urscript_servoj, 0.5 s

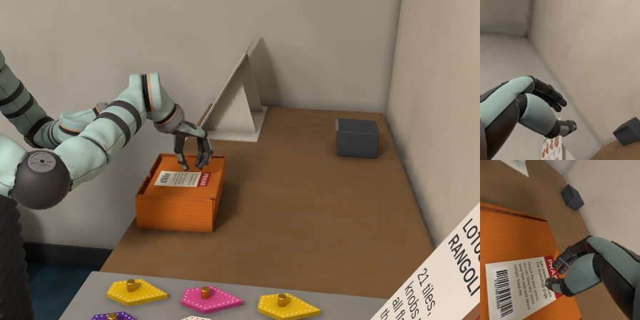R joints 70 28 -46 89 67 -90 61, 595 -2 109, 3 1 -100, 89 46 3, 17, tips 13 25 104, 17 54 105, 3 54 105. L joints 27 28 -41 124 -42 -91 101, 523 176 186, 90 29 -34, -30 -18 -94, 26, tips 13 -20 105, 17 -59 105, 4 -59 106. Torso joints 194. Base. Camera 592 -1064 556, 9 92 -38, 100 -9 2
servoj([1.2292, 0.4885, -0.8054, 1.5561, 1.1747, -1.5641, 1.0709]) # right
rq_move(202) # right
set_thumb([0.013, 0.025, 0.104]) # right
set_index([0.017, 0.054, 0.105]) # right
set_middle([0.003, 0.054, 0.105]) # right
servoj([0.4741, 0.4886, -0.7096, 2.1572, -0.7351, -1.5891, 1.7688]) # left
rq_move(173) # left
set_thumb([0.013, -0.020, 0.105]) # left
set_index([0.017, -0.059, 0.105]) # left
set_middle([0.004, -0.059, 0.106]) # left
set_torso([0.194])
set_base([0.000, 0.000, 0.0000])

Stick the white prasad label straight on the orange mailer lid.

servoj([1.2020, 0.4314, -0.8469, 1.6364, 1.0682, -1.8208, 1.5532]) # right
rq_move(255) # right
set_thumb([0.013, 0.035, 0.103]) # right
set_index([0.017, 0.046, 0.104]) # right
set_middle([0.003, 0.047, 0.105]) # right
servoj([0.4742, 0.4883, -0.7097, 2.1563, -0.7350, -1.5889, 1.7691]) # left
rq_move(174) # left
set_thumb([0.012, -0.020, 0.104]) # left
